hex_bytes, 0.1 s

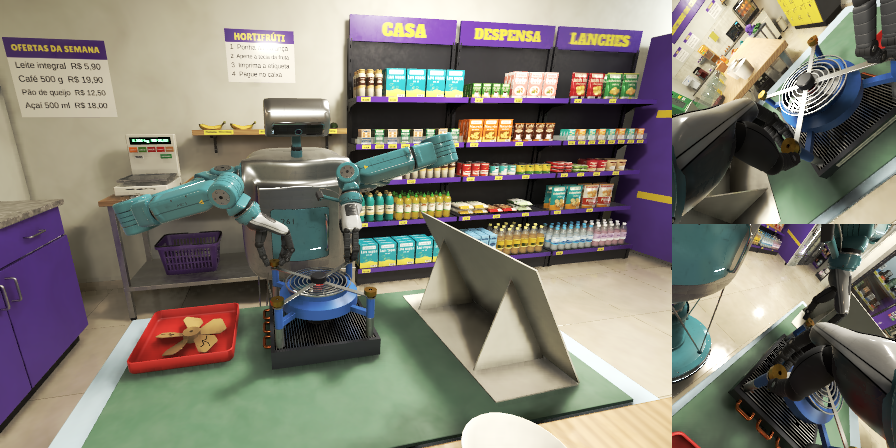R -161 340 823, 0 100 0, 94 0 33, 19, tips 15 26 124, 24 60 126, 6 61 125. L 34 341 863, 0 100 -1, -13 1 99, 19, tips 16 -30 124, 24 -65 125, 6 -63 125. Base. Camera 1291, 0 28 96, 100 1 0

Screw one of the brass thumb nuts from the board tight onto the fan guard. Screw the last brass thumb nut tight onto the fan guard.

8008008008017FE8D1F468008008008008008008008008008008008007F3800902F487FB82780F800800800800800800800800800
